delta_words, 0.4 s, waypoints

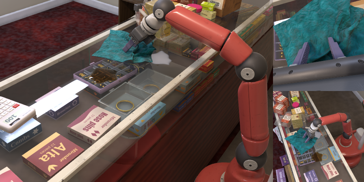R 2 573 1135, -49 81 33, 57 1 82, 50. Camera 1510, 3 57 82, 100 -4 0

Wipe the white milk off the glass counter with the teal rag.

R right 87 near 19 tipnear 5 cw 11 tipright 6
